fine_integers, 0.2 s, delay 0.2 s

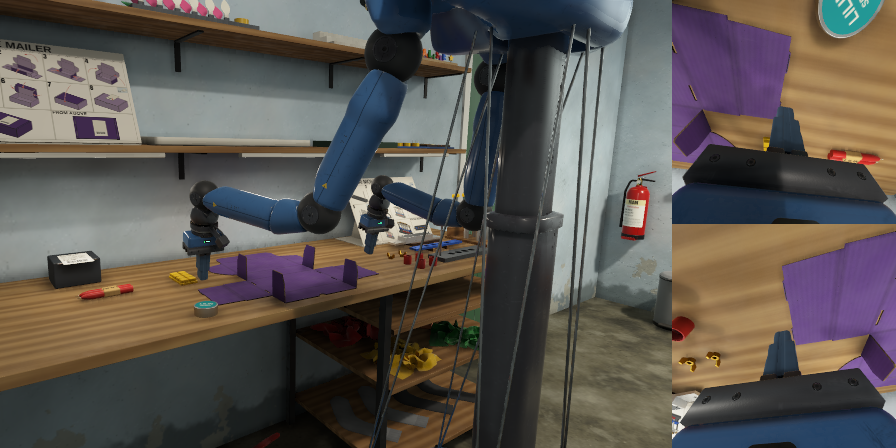R 480 -194 66, 23 -2 -97, 16 99 2, 0. L 574 372 66, 22 -6 -97, 16 99 -3, 0. Base. Camera -533 974 424, 70 -69 -17, -70 -71 2
47989,-19353,6589,2411,28964,41,0,57383,37179,6604,2348,29013,-669,0,0,0,0

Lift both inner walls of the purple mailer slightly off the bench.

47650,-19837,6372,2415,29053,-242,11,57223,37749,6416,2392,29073,-340,38,19,7,1
